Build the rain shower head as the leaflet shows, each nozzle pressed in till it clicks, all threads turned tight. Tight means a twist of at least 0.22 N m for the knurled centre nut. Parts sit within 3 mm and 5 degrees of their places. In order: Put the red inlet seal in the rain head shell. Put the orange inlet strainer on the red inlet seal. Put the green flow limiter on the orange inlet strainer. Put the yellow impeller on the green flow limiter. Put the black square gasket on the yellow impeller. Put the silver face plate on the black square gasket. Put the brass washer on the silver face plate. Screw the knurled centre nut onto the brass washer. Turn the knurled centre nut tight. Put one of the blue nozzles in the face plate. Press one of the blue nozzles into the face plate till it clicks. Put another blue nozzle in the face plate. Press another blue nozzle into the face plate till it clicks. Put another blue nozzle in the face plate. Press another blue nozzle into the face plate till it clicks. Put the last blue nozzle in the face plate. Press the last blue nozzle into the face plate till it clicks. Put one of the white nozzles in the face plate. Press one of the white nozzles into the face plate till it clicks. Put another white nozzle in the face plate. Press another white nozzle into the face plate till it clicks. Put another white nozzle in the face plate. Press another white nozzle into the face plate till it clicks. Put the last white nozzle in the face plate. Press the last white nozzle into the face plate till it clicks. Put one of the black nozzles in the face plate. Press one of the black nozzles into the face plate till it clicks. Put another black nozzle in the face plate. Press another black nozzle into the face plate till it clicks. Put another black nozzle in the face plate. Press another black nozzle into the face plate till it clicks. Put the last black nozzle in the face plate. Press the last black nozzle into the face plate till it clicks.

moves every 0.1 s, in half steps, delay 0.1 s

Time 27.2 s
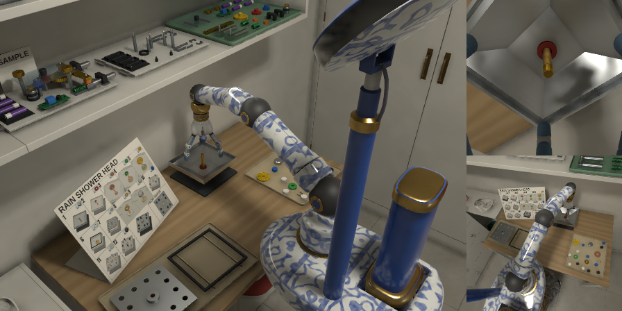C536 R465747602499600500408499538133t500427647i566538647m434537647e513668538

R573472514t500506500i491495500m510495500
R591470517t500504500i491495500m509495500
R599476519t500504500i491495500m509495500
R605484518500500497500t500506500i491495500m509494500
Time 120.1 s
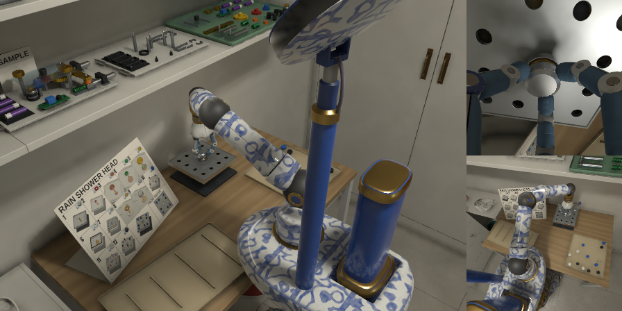C536 R464749602500600500553500415031t500475646i519511646m480514647e481661527

R500500500500446500500t500498500i501500500m499500500
R500500500500412500500t500498500i501500500m498501500
R500498500502396501500t500498500
R500498500502394501500t500499500
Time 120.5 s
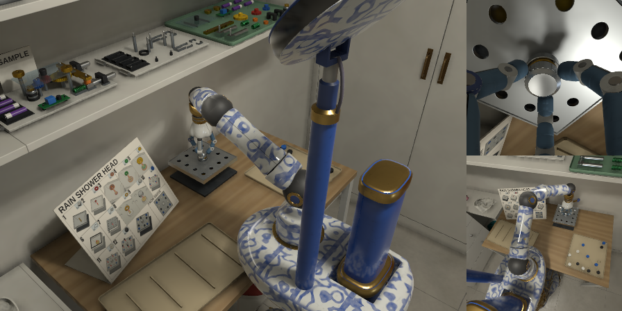C536 R464749602500600500587500450036t500473646i520512646m478515647e483659528

R501498498500394500500t500501500i501500499
R500500500500394500500t500501500
R500500500500394500500
R502500501500396500500
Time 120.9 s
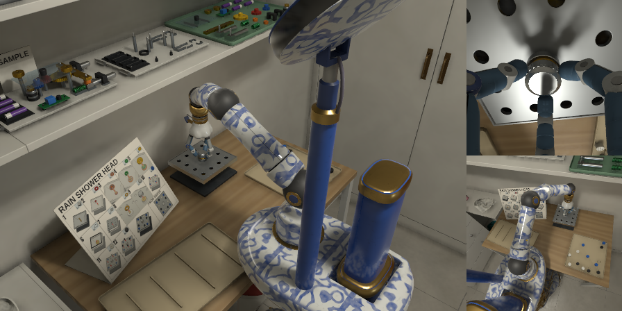C536 R464749602500600500596500528037t500473646i521513646m477515647e488656531

R500498500500396500500
R500498500500394500500i499500500
R501500498500394500500
R501500498500394500500i499499500
